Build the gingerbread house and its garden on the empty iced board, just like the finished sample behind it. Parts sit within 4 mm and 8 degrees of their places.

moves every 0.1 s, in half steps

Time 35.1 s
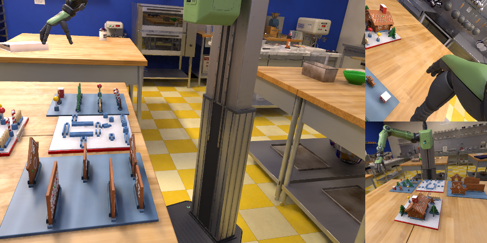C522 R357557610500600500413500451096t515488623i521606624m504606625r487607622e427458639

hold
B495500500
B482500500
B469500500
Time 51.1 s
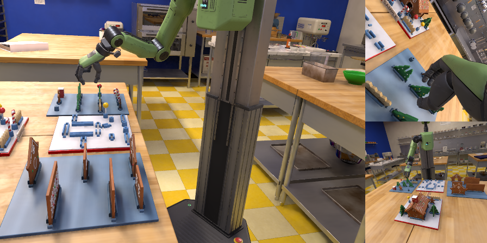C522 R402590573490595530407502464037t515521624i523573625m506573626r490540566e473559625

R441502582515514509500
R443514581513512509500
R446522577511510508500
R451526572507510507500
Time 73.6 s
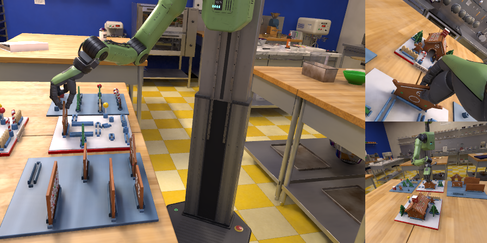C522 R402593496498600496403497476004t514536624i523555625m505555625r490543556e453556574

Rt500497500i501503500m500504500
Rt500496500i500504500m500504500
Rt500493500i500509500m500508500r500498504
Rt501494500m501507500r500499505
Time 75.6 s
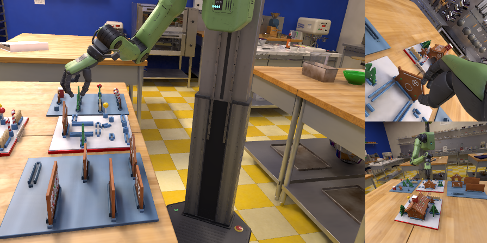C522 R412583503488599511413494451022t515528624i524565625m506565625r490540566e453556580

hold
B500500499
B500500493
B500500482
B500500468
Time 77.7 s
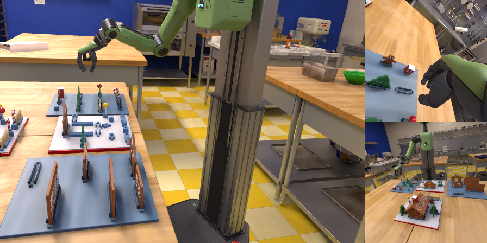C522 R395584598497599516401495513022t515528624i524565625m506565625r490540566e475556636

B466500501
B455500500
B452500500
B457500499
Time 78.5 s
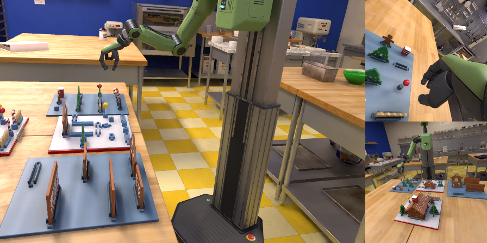C522 R416583611496599515401494512022t515528624i524565625m506565625r490540566e495556649

R497500495 B501500543
B500500556
B500500564
R502500498500498500500 B500500567
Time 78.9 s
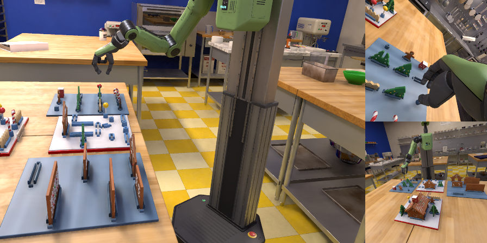C522 R414583586494599515400494497022t515528624i524565625m506565625r490540566e487556636

R498502498 B500500563
R498502498500500500500 B500500555
B500500541
R502498502 B500500525
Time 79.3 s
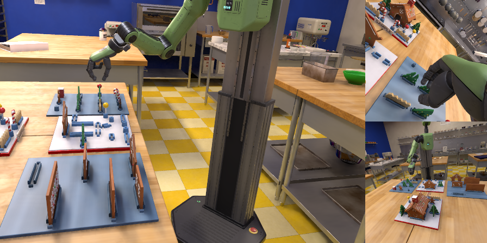C522 R417583560492599514402495480022t515528624i524565625m506565625r490540566e480556622

R501498504
hold
hold
R500500500
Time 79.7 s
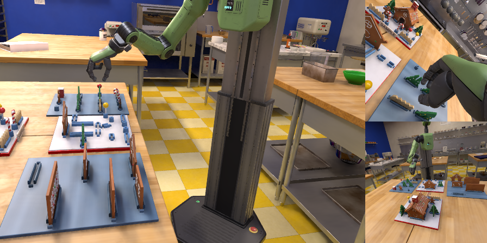C522 R417583559491599514403494478022t515528624i524565625m506565625r490540566e480556621

hold
hold
R500514500
R500532502498498498500
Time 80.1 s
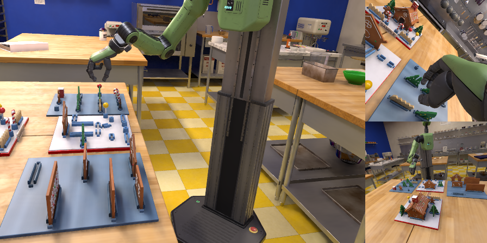C522 R417584559491599514403494478022t515528624i524565625m506565625r490540566e480556621

R500554502499498496500
R500568500497498495500
R500574500497496495500
R500574502497496495500
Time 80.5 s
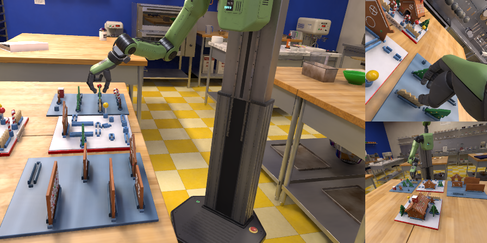C522 R417598559495599512403498476022t515528624i524565625m506565625r490540566e484558622

R500564502497498495500
R500552502494500497500
R500538500
R502526500496500499500
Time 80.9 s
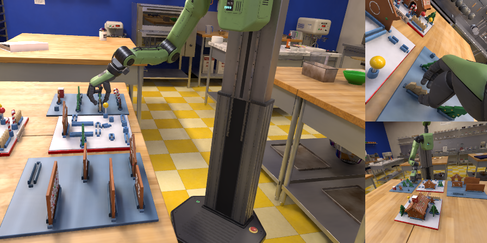C522 R417610559497600509403500476022t515528624i524565625m506565625r490540566e487560621

R500514500
hold
hold
R500498500
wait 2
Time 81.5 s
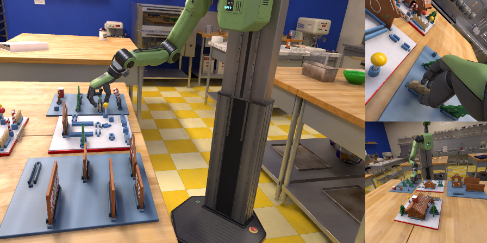C522 R417611559497600508403499475022t515528624i524565625m506565625r490540566e487560621

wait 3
Rt500505500i500496500m500495500
hold
Rt500505500i500496500m500495500
Rt500504500i500496500m500495500
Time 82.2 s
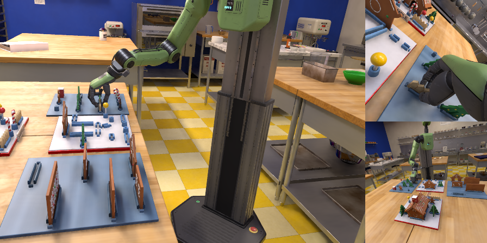C522 R417611559497600508403499475012t515533624i524561625m506560625r490540566e487560621

Rt500504500i500496500m500495500
Rt500504500i500496500m500495500
Rt500504500i500496500m500495500
Rt500505500i500496500m500495500
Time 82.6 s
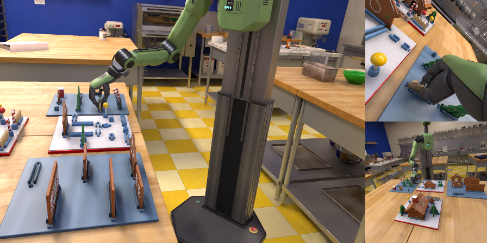C522 R417611559497600508403499475004t515537625i524556625m506555626r490540566e487560621

R500500500t500499500i500495500m500500499
Rt500502499i500498500m500498499
Rt501510497i499497499m500495498r500500499
Rt502519493i498495497m499491496r500500497
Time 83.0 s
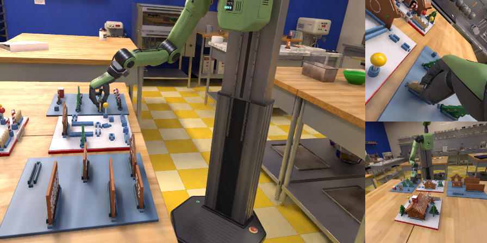C522 R417611559497600508403499475002t515537625i524554626m506554626r490540565e487560621

Rt502523491i497492496m499489494
Rt502521492i498491496r500500497
R500494500r500500497
R500482500502500500500
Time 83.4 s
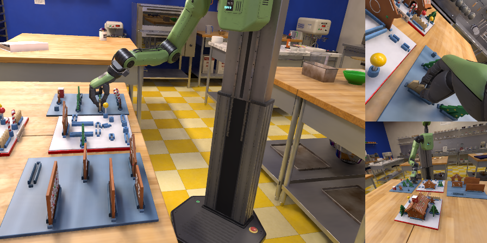C522 R417611559497600508403499476001t515538624i524554625m506554626r490540561e487560621

R502470502502502502500r500500497
R503464505502504502500
R508458520504510501500r500501497
R515450540504520501500
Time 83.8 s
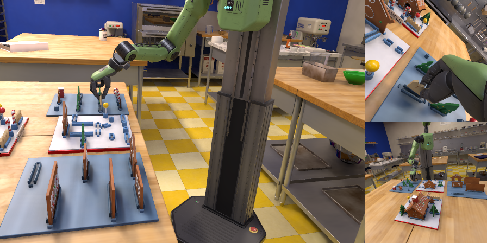C522 R418602562496599510402498481001t515538624i524554625m506554626r490541558e486558624

R521444557506526501500
R527442570506530503500r500501498
R530446577505532505500
R531454581507532507500
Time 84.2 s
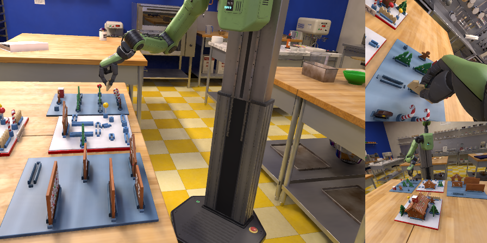C522 R424590578496599514400495503001t515538624i524554625m506554626r490542556e483552636

R532468584504532509500
R534482586502532511500
R534494586502528511500
R531498579502522511500
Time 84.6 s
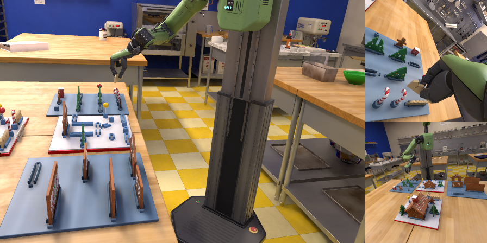C522 R431587596491598517404487524001t515538624i524554625m506554626r490542556e481540651

R526500564500518508500
R520502545501512506500
R511502525502508502500
hold
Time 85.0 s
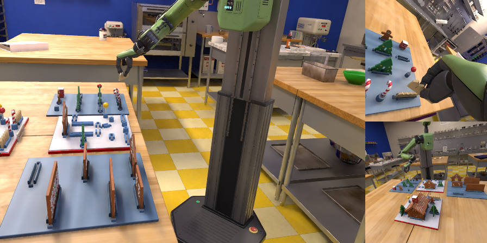C522 R435587605488598518407483532001t515538624i524554625m506554626r490542556e480531659

hold
R500500500
hold
B500500503
B500500513
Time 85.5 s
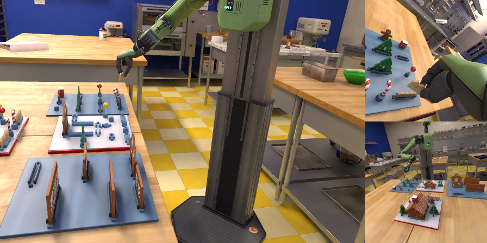C522 R435587604489598519407483532001t515538624i524554625m506554626r490542556e480531659

B500500528
B500500543
R499500496 B500500555
B500500564
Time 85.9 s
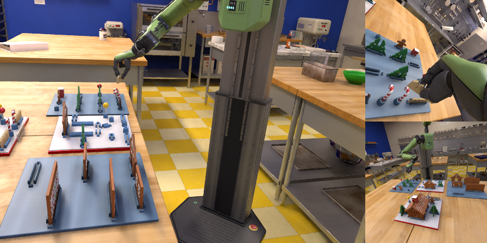C522 R434587589487598517404483521001t515538624i524554625m506554626r490542556e473531648

R501498496 B500500570
B500500573
B500500573
B500500570
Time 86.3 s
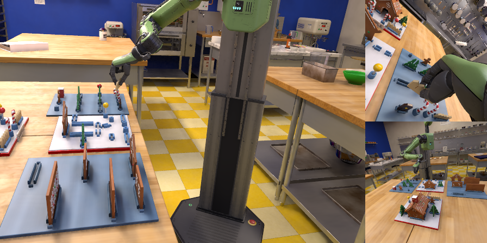C522 R437587560483598514401483500001t515538624i524554625m506554626r490542556e463532626

R502500500498498500500 B500500564
B500500555
R500500502500500500500 B500500543
B500500530
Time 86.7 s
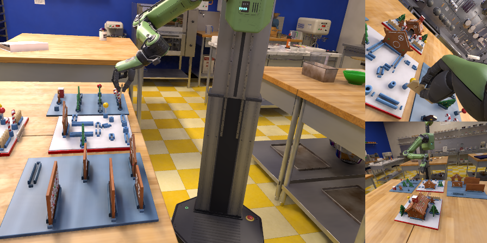C522 R444587538481598510403483483001t515538624i524554625m506554626r490542556e458531609

R500500502 B500500515
R499500504
hold
hold
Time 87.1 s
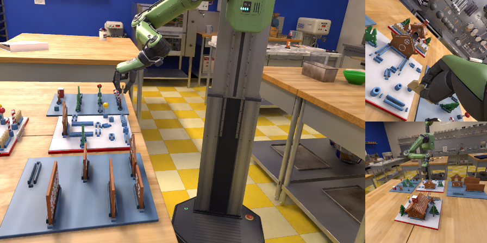C522 R445587535481598510403483480001t515538624i524554625m506554626r490542556e457531606

hold
hold
R501516494501498496500
R502536488500496492500
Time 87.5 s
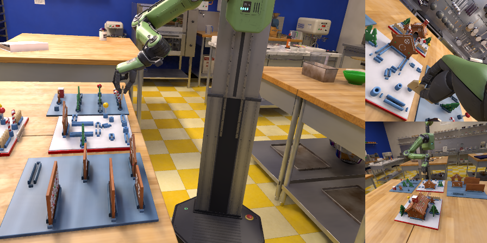C522 R445589535482598510403484480001t515538624i524554625m506554626r490542556e458532606

R505556483499494485500
R506570479499490484500
R506566481499492485500
R505554487498494489500
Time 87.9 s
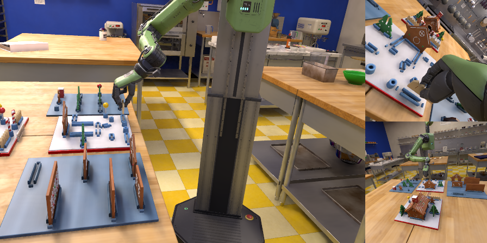C522 R447602531492599509403494475001t515538624i524554625m506554626r490542556e465541606

R502538492499496494500
R500524498499498496500
R500518500
R500518500498500498500
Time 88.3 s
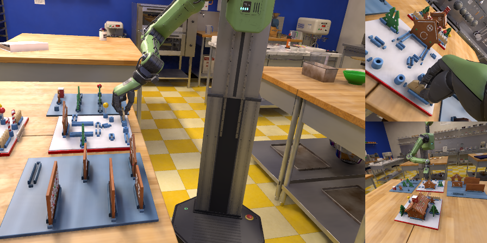C522 R447609530496600508404498473001t515538624i524554625m506554626r490542556e468544606

hold
hold
R500500500500500500500
hold
Rt501515494i498493497m499492496r500501500
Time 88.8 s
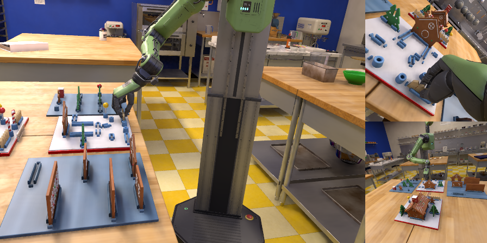C522 R447610530496600508404499473001t515538624i524554625m506554626r490542556e469544606

Rt500505498i499498499m500497499
Rt500499500i500501500m500501500r500499500
Rt500498500i500502500m500502500r500499500
Rt500497500i500503500m500504500
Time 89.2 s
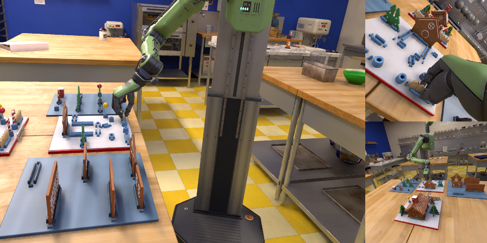C522 R447610530496600508404499473004t515536624i524556625m506555626r490542556e469544606

Rt500496500i500504500m500504500
Rt500492500i500508500m500510500r500499504
Rt500494500i500507500r500498506
Rr500498506
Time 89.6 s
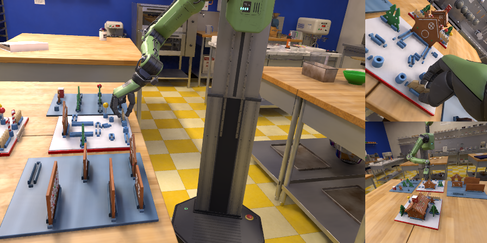C522 R447610530496600508404499473019t515529624i524563625m506564626r490541559e469544606

Rr500499506
R500496498r500500504
R500484498500500502500i500501500
R500470498501500504500r500501501
